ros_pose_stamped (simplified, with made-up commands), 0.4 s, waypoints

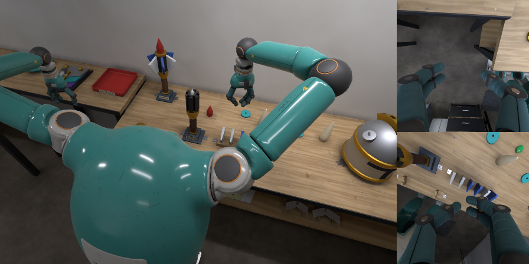R 447 -196 288, -2 -2 -100, 50 -87 0, 8, tips 0 -12 143, 12 13 145, -12 13 145. L 333 574 197, 1 0 -100, 0 -100 0, 68, tips 0 43 146, 12 -42 147, -12 -42 147. Base. Camera -277 -239 948, 62 18 -77, 28 -96 0
right_pose: {position: {x: 0.4474, y: -0.1960, z: 0.2875}, orientation: {x: 0.966, y: 0.258, z: -0.015, w: 0.006}}
right_gripper: {position: 0.0079}
right_thumb: {thumb_x: 0.0000, thumb_y: -0.0116, thumb_z: 0.1430}
right_index: {index_x: 0.0115, index_y: 0.0135, index_z: 0.1449}
right_middle: {middle_x: -0.0115, middle_y: 0.0134, middle_z: 0.1450}
left_pose: {position: {x: 0.3327, y: 0.5736, z: 0.1972}, orientation: {x: -1.000, y: -0.001, z: -0.005, w: 0.001}}
left_gripper: {position: 0.0677}
left_thumb: {thumb_x: 0.0000, thumb_y: 0.0430, thumb_z: 0.1459}
left_index: {index_x: 0.0115, index_y: -0.0419, index_z: 0.1466}
left_middle: {middle_x: -0.0115, middle_y: -0.0419, middle_z: 0.1466}
base: {forward: 0.0000, left: 0.0000, turn_left: 0.000}

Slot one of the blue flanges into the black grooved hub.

right_pose: {position: {x: 0.4442, y: -0.3275, z: 0.1982}, orientation: {x: 0.997, y: 0.077, z: -0.008, w: 0.003}}
right_gripper: {position: 0.0188}
right_thumb: {thumb_x: 0.0000, thumb_y: -0.0188, thumb_z: 0.1451}
right_index: {index_x: 0.0115, index_y: 0.0172, index_z: 0.1465}
right_middle: {middle_x: -0.0115, middle_y: 0.0171, middle_z: 0.1467}
left_pose: {position: {x: 0.3329, y: 0.5739, z: 0.1974}, orientation: {x: -1.000, y: -0.001, z: -0.006, w: 0.002}}
left_gripper: {position: 0.0675}
left_thumb: {thumb_x: 0.0000, thumb_y: 0.0433, thumb_z: 0.1459}
left_index: {index_x: 0.0115, index_y: -0.0423, index_z: 0.1470}
left_middle: {middle_x: -0.0115, middle_y: -0.0423, middle_z: 0.1470}
base: {forward: -0.0002, left: -0.0001, turn_left: 0.000}
